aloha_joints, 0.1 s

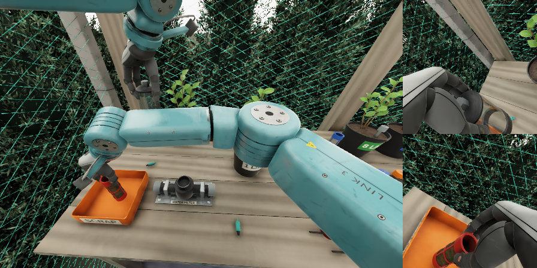R joints 108 -16 -91 72 78 -55 28, 455 247 136, 0 0 -100, 42 91 0, 28, tips 15 25 124, 21 69 125, 4 67 125. L joints 147 9 -112 76 99 -102 106, 569 109 341, 0 0 -100, -62 -79 0, 47, tips 15 -15 124, 21 -78 125, 4 -76 125. Torso joints 196. Base. Camera 203 -7 482, 79 -7 -61, -9 -100 0
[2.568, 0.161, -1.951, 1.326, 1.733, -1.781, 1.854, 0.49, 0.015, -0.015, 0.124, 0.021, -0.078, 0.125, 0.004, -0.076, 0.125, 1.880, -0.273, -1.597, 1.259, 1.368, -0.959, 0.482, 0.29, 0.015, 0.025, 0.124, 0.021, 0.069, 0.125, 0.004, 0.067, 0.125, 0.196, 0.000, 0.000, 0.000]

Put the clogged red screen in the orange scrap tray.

[2.568, 0.162, -1.950, 1.326, 1.733, -1.781, 1.854, 0.33, 0.018, -0.040, 0.119, 0.020, -0.062, 0.122, 0.005, -0.068, 0.123, 1.834, -0.274, -1.629, 1.260, 1.323, -0.928, 0.497, 0.14, 0.017, 0.044, 0.119, 0.021, 0.056, 0.122, 0.004, 0.061, 0.123, 0.196, 0.000, 0.000, 0.000]
